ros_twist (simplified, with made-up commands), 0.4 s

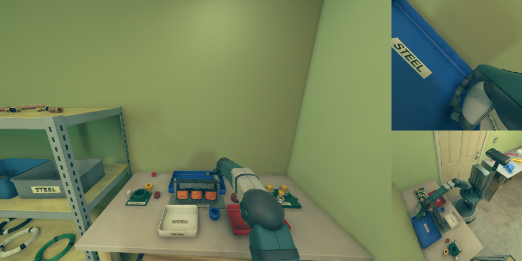R 773 75 864, 2 0 -100, 100 8 2, 2, tips 18 34 106, 18 57 108, 6 45 63. Camera 33 177 1424, 96 4 -26, 4 -100 0

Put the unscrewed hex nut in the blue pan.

twist: {linear: {x: 0.000, y: 0.000, z: 0.000}, angular: {x: 0.00, y: 0.00, z: 0.00}}
gripper: {position: 0.012}
thumb: {thumb_x: 0.000, thumb_y: -0.027, thumb_z: 0.006}
index: {index_x: -0.003, index_y: 0.028, index_z: 0.001}
middle: {middle_x: 0.000, middle_y: -0.003, middle_z: 0.012}
